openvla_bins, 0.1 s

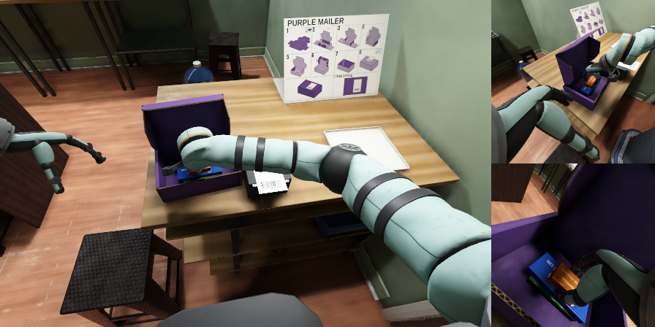R -139 8 654, -2 62 78, -27 -76 59, 30, tips 13 17 104, 18 59 105, 4 60 105. L -327 17 441, 44 78 44, -24 57 -79, 81, tips 13 10 103, 18 -89 104, 3 -90 106. Base. Head -10 46. Camera 1387, 2 -62 -78

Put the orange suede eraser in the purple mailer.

128 128 128 128 128 128 107 128 127 128 128 129 128 128 129 128 128 128 128 128 128 128 255 128 128 128 128 128 128 128 128 128 128 128 128 128 128
